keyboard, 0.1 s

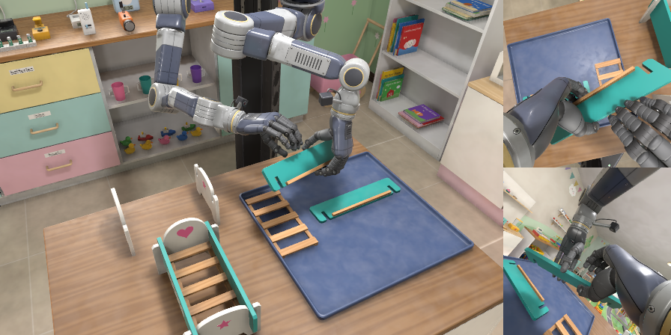R 92 623 822, 67 63 -39, 59 -77 -25, 38, tips 15 20 124, 21 74 125, 4 73 126, -12 74 121, -27 76 109. L 154 663 822, -59 77 24, -47 -57 68, 56, tips 15 -11 124, 21 -81 126, 4 -81 125, -13 -81 121, -27 -80 109. Base. Camera 1609, -1 64 77, 100 1 0

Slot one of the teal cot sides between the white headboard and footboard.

R> r1 s1 L> x14
